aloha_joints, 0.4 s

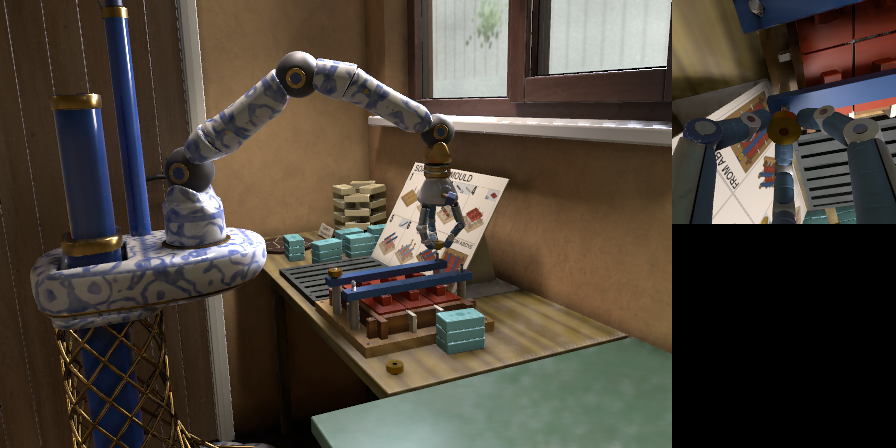R joints 35 48 15 74 -13 60 -156, 569 -247 133, 0 0 -100, -74 68 0, 26, tips 0 -21 146, 19 11 146, -17 10 146. Torso joints 542. Base. Camera -92 -1375 468, 34 92 -21, 93 -35 -4
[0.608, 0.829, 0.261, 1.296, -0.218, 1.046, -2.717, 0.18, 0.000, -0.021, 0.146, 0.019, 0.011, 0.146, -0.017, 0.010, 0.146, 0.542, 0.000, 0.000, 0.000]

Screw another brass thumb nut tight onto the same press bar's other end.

[0.605, 0.834, 0.260, 1.303, -0.220, 1.034, -2.712, 0.08, 0.000, -0.013, 0.142, 0.009, 0.004, 0.141, -0.005, 0.003, 0.141, 0.542, 0.000, 0.000, 0.000]
